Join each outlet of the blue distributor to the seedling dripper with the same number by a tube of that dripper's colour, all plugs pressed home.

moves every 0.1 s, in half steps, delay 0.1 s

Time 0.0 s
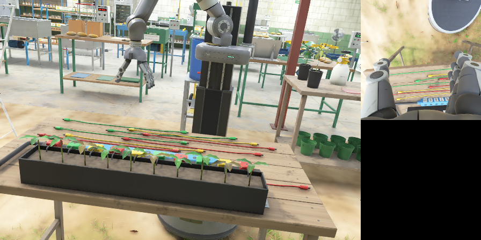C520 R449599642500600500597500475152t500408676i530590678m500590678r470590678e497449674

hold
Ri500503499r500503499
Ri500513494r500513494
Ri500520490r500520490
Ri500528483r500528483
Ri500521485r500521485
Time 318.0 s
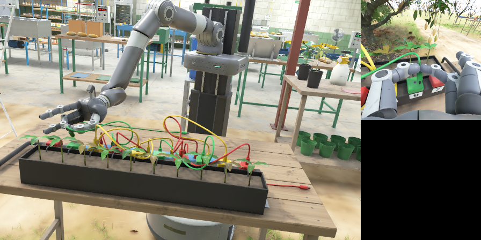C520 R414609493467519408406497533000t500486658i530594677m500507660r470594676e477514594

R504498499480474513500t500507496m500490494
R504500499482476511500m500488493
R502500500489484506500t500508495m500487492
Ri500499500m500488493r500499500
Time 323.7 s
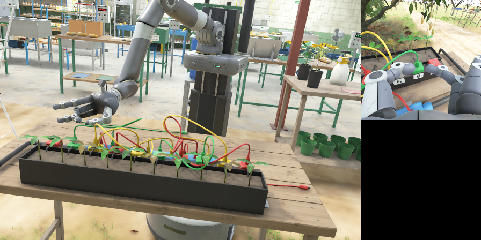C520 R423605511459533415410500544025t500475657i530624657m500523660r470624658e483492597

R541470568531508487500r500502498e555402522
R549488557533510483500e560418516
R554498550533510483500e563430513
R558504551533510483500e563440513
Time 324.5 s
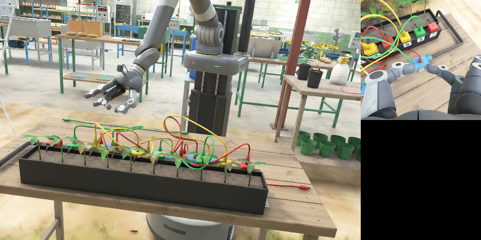C520 R446603537461576448418498558024t500475657i530624658m500523660r470623658e508463604

R564504554530516479500
R564504554530518479500
R566506554528518478500
R566504556526520478500
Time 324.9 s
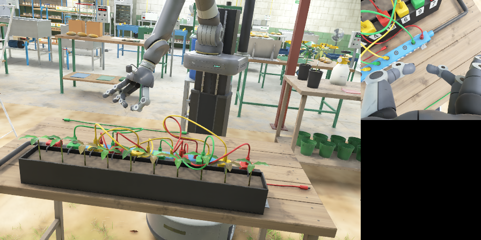C520 R460605549469590470426497567024t500475657i530624658m500523660r470623658e516457607

R567504558526522478500
R569504558524522480500
R568504556522524479500e516488511
R569506558520526479500
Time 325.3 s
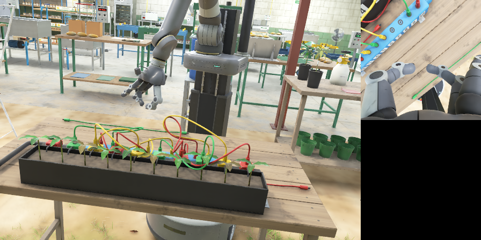C520 R475606562480597490438496578024t500475657i530624658m500523660r470623658e522454609

R569506560518528479500
R569504558516530478500
R569504558514530480500
R569506558512532480500
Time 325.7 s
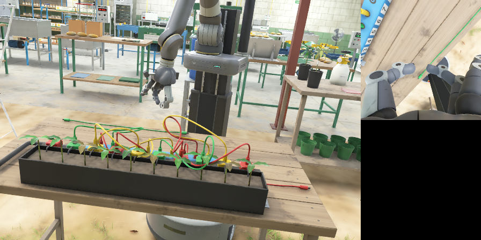C520 R490607576494600503456494590024t500475657i530624658m500523660r470623658e524451612

R567510558509532481500
R562514553509534481500
R553522546507534483500
R546532540505534483500
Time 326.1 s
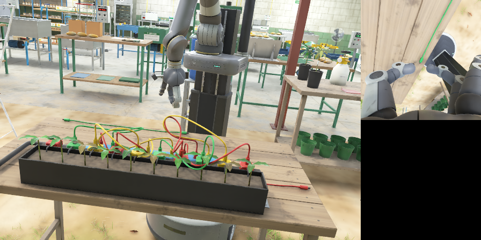C520 R504610588508599509479493598024t500475657i530624658m500523660r470623658e523451614

R541546535505534483500
R533560530503532484500e433538474
R523576522502526488500e419554466
R514586515501518492500
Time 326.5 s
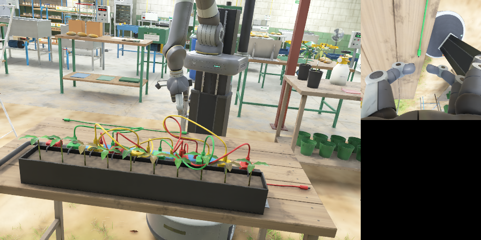C520 R512623594521597508502491600024t500475657i530624658m500523660r470623658e510459607

R507574505
R502552500498502498500
R500528500
R500510502
